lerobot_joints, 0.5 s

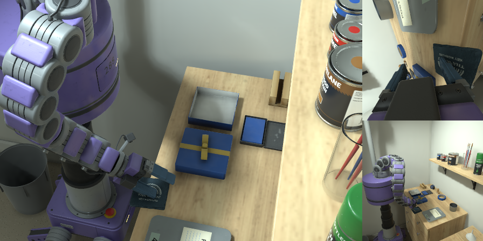R joints 43 32 30 29 -91 -19 56, 360 -209 57, 82 9 -56, -56 -7 -83, 86. Torso joints 369. Camera 604 -936 1212, -16 63 -76, 97 25 0
{"j1.pos": 42.5, "j2.pos": 32.3, "j3.pos": 30.2, "j4.pos": 28.5, "j5.pos": -91.1, "j6.pos": -18.9, "j7.pos": 55.6, "grip.pos": 92, "t1.pos": 369.5}

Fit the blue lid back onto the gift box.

{"j1.pos": 60.8, "j2.pos": 31.9, "j3.pos": 27.9, "j4.pos": 30.3, "j5.pos": -95.2, "j6.pos": -15.9, "j7.pos": 45.4, "grip.pos": 54, "t1.pos": 368.3}
